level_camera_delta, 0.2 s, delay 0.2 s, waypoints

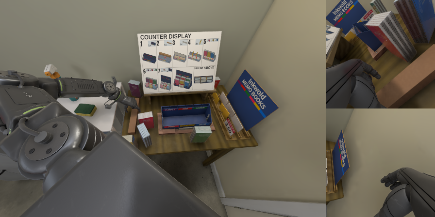R 451 199 105, 0 100 0, 72 0 70, 81, tips 13 -10 103, 18 89 104, 3 90 105, -11 90 102, -24 88 86. L -186 577 415, 0 100 0, -100 0 -3, 46, tips 12 1 105, 13 -79 105, 5 -37 62, -8 -34 55, -18 -33 50. Base. Head 36 53. Camera 597, 0 80 60, 100 0 0

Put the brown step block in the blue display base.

R500500500500500500500t500500500 L502526500500500500476t500484500i500516500m500500500r500500500l501500499 B500500500
